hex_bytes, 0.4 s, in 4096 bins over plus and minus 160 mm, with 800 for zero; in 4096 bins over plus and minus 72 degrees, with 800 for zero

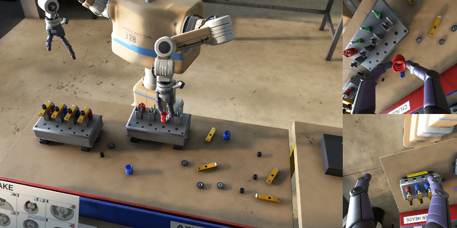R -506 844 1320, 0 100 0, 88 0 -48, 126, tips 0 -74 146, 0 74 147. L -19 917 975, 0 100 0, 57 0 -82, 26, tips 0 20 146, 0 -22 146. Base. Camera 1142, 0 68 73, 100 -1 0

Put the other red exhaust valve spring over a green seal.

7FD7FB8018008008000008008008008008008007FA800800800800800EA280080080080080080075E7E3874
